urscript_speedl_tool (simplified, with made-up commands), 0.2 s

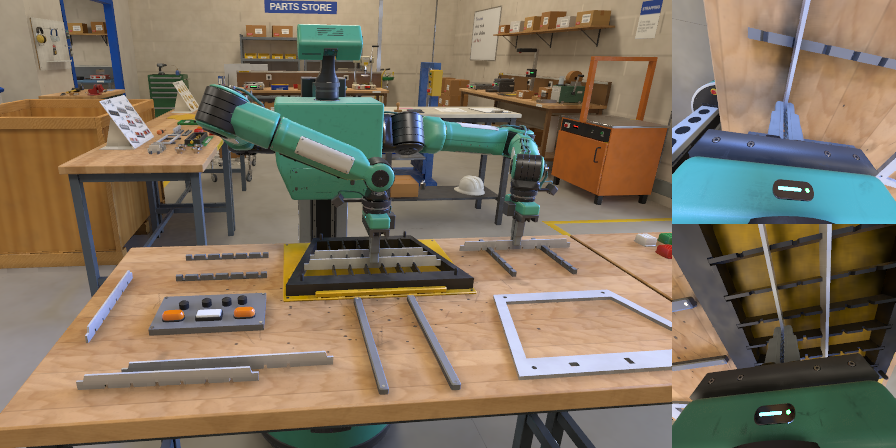R 98 466 1045, 0 100 0, -10 0 99, 3. L 511 484 1212, 0 100 0, 11 0 -99, 3. Base. Camera 509, 0 34 94, 100 -1 0

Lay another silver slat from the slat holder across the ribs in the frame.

right: speedl(in_tool([-0.002, 0.000, 0.014, 0.00, 0.00, 0.00]), a=5)
right: rq_move(255)
left: speedl(in_tool([0.000, 0.000, 0.000, 0.00, 0.00, 0.00]), a=5)
left: rq_move(255)
set_base([0.000, 0.000, 0.00])
